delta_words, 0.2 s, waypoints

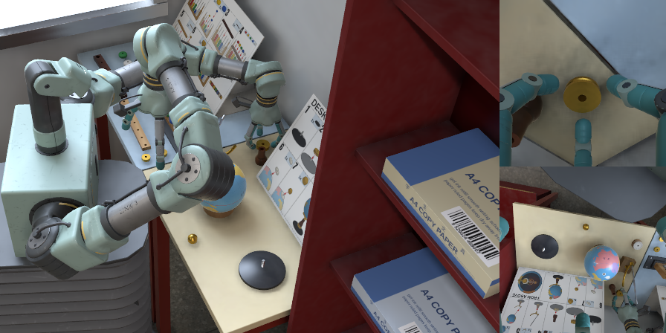R -121 1106 1193, 0 100 0, -11 0 99, 142, tips 0 -82 147, 71 41 147, -71 41 147. L 136 1507 1632, 0 100 0, -19 0 98, 53, tips 0 34 147, 30 -17 147, -30 -17 147. Base. Camera 1533, 5 70 71, 100 -7 0

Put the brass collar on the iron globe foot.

R right 0 L down 8 open 1t500500500i500500500m500500500 B500500500
